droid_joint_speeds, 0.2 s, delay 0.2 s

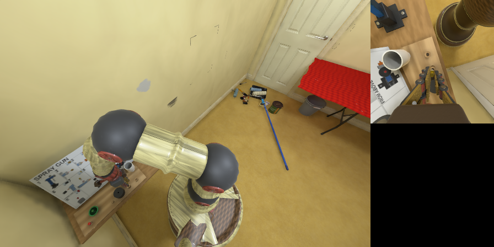R joints -28 0 58 95 0 27 138, 425 209 90, 1 1 -100, -94 34 -1, 10. Torso joints 276. Base. Camera 23 137 958, 37 -47 -80, -78 -62 1

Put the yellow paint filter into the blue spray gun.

[0.50, -0.34, -0.20, 0.21, 0.08, 0.34, -0.87, 0.95, 0.000, 0.000, 0.000, 0.00]
